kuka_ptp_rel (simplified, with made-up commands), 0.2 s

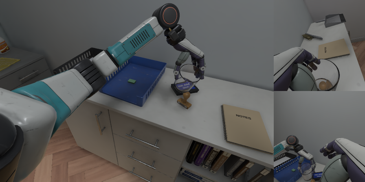R joints 62 34 -27 114 -96 65 -142, 512 -6 371, -15 75 -64, 82 45 34, 93, tips 15 -10 122, 21 103 119, 4 105 123, -13 105 119, -28 101 98. L joints 62 41 -30 83 82 -88 -15, 600 226 182, -18 -15 -97, -71 71 2, 72, tips 15 -3 123, 22 -95 122, 4 -87 124, -12 -87 120, -28 -88 105. Torso joints 304. Camera 133 58 490, 56 52 -64, 68 -73 0

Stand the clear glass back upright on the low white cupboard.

R: PTP_REL {A1 -0.04, A2 0.08, A3 0.04, A4 0.14, A5 -0.02, A6 0.00, A7 0.10}
L: PTP_REL {A1 -2.41, A2 -2.63, A3 1.08, A4 -0.45, A5 2.96, A6 1.18, A7 3.90}
L: GRIP(57.3)
